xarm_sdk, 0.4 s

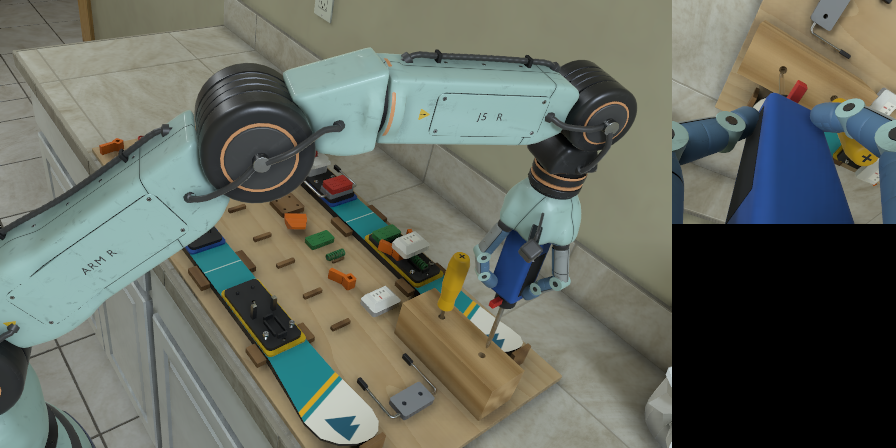R 564 -235 236, 1 0 -100, 1 100 0, 40, tips 0 -26 145, 25 14 146, -26 15 145. Base. Camera -21 -519 750, 53 58 -62, 80 -59 13
arm.set_servo_cartesian([563.9, -235.1, 236.0, -179.8, 0.7, 179.5])
arm.set_gripper_position(239)
arm.move_thumb(0.0, -25.7, 144.7)
arm.move_index(25.0, 13.9, 145.7)
arm.move_middle(-25.7, 14.9, 145.4)
base.move(0.0, 0.0, 0.0)

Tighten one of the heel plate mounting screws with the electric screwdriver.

arm.set_servo_cartesian([562.7, -230.2, 240.9, -179.9, 0.6, 179.5])
arm.set_gripper_position(149)
arm.move_thumb(0.0, 11.7, 120.2)
arm.move_index(-22.6, -13.2, 101.6)
arm.move_middle(21.5, -12.5, 102.8)
base.move(0.0, 0.2, 0.0)
